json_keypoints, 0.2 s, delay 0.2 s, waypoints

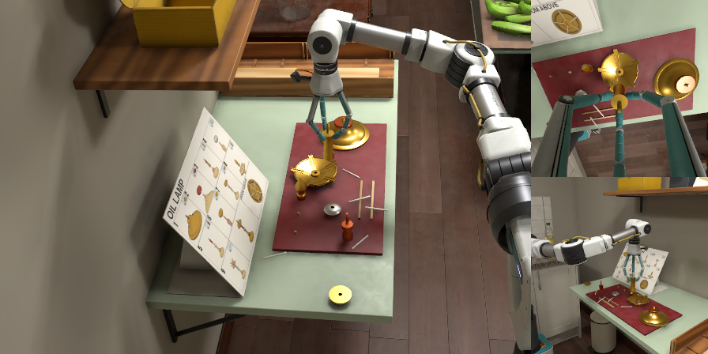R 444 -606 982, 1 1 -100, -71 -71 -2, 26, tips 0 -19 198, 16 10 199, -17 9 199. Base. Camera 384 891 2134, 12 -75 -65, -99 -8 -10
{"arm": {"points": [443.2, -607.2, 1102.3, 460.4, -589.5, 982.7, 428.2, -621.7, 981.9], "thumb": [0.0, -19.5, 198.2], "index": [16.3, 9.6, 199.0], "middle": [-16.6, 9.5, 198.8]}, "base": [0.0, 0.0, 0.000]}

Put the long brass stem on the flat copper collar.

{"arm": {"points": [423.9, -727.0, 1122.3, 422.6, -712.3, 1002.2, 424.9, -742.8, 1002.4], "thumb": [0.0, -7.3, 194.3], "index": [-3.3, -1.5, 191.1], "middle": [2.3, -1.0, 191.5]}, "base": [0.0, 0.5, 0.000]}
